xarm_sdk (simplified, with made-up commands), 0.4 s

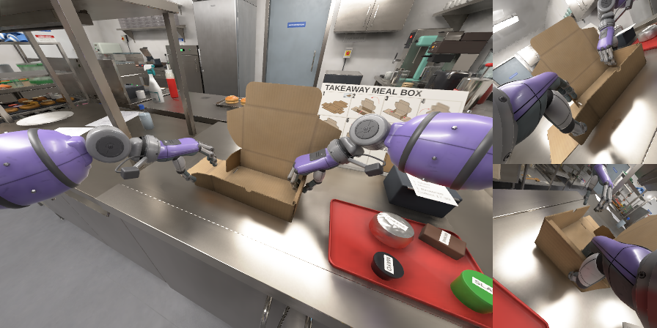R 572 -67 928, 9 1 -100, 3 100 1, 2, tips 17 42 122, 19 60 125, 5 58 124, -12 55 119. L 534 228 977, 30 -26 -92, -69 60 -39, 59, tips 15 -11 124, 21 -84 125, 4 -84 125, -12 -84 121. Base. Head 13 36. Camera 187 19 1273, 79 18 -58, 22 -98 0
right.set_servo_cartesian([571.5, -66.5, 927.8, 179.4, 5.4, 178.2])
right.set_gripper_position(18)
right.move_thumb(17.4, 41.9, 121.7)
right.move_index(18.8, 60.2, 124.7)
right.move_middle(4.6, 57.5, 124.3)
right.move_ring(-11.5, 54.8, 119.5)
left.set_servo_cartesian([533.8, 228.0, 976.9, -156.7, -0.1, -131.2])
left.set_gripper_position(519)
left.move_thumb(15.1, -10.6, 124.4)
left.move_index(21.0, -84.5, 125.3)
left.move_middle(4.1, -84.0, 125.2)
left.move_ring(-12.4, -84.1, 121.5)
base.move(0.0, 0.0, 0.0)
head.move(12.6, 35.5)

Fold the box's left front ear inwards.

right.set_servo_cartesian([571.8, -67.5, 922.0, 179.7, 5.2, 177.9])
right.set_gripper_position(0)
right.move_thumb(18.5, 73.0, 103.7)
right.move_index(19.6, 36.4, 114.1)
right.move_middle(5.1, 46.5, 118.4)
right.move_ring(-11.3, 52.4, 118.5)
left.set_servo_cartesian([556.9, 223.9, 965.6, -151.6, 2.6, -146.8])
left.set_gripper_position(429)
left.move_thumb(15.1, -13.4, 124.4)
left.move_index(21.1, -80.7, 125.5)
left.move_middle(4.1, -79.6, 125.2)
left.move_ring(-12.4, -79.2, 121.5)
